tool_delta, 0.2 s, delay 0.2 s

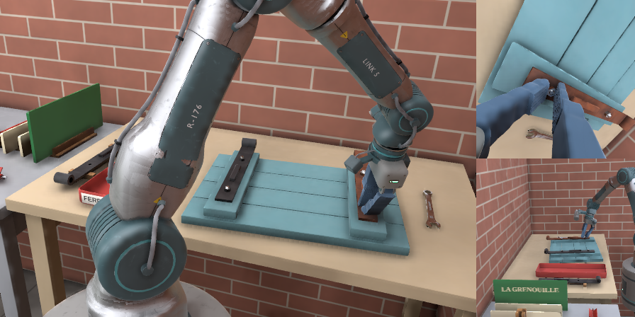R 291 461 829, -3 95 31, -8 -31 95, 13. Base. Camera 518, 2 41 91, 100 -4 0

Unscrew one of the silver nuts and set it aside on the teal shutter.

R505498504500530411498 B500500500
